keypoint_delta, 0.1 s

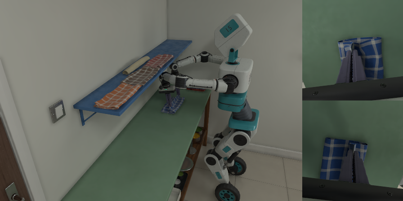R 214 936 2010, 17 98 -7, 92 -18 -35, 3. L 122 937 1792, 17 98 -7, -92 18 35, 3. Base. Camera 999, -2 44 90, 100 4 0

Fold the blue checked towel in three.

R484517507504500497512496494 L483517505504500500512496497 B500500500
